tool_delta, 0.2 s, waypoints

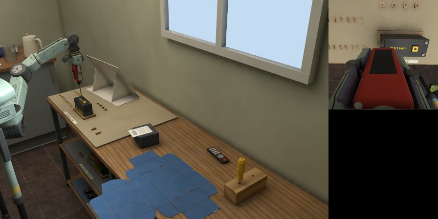R -573 738 1948, 0 100 0, 58 0 -81, 42. Base. Camera 980, -1 45 89, 100 3 0

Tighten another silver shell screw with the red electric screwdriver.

R501500505501499503490 B500500500
